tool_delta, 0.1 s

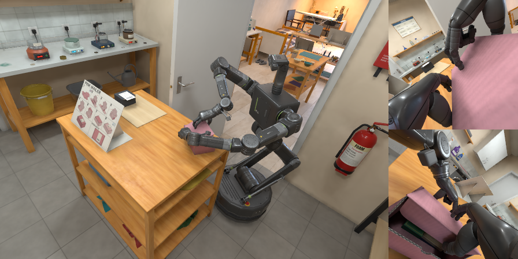R 139 850 1154, -26 96 10, -92 -21 -34, 61, tips 16 10 124, 24 86 125, 7 86 125, -10 41 66, -21 39 60. L 55 918 1101, 0 93 38, 43 34 -83, 60, tips 16 -9 125, 24 -84 125, 6 -84 125, -10 -40 66, -21 -39 60. Base. Camera 1807, 7 60 79, 99 -11 0

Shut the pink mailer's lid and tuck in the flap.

R502491507488501503486t502504500i500500500m500500500r500500499l500500500 L501499501500500500499t504499500i500501500m500500500r500500500l500500499 B500500500
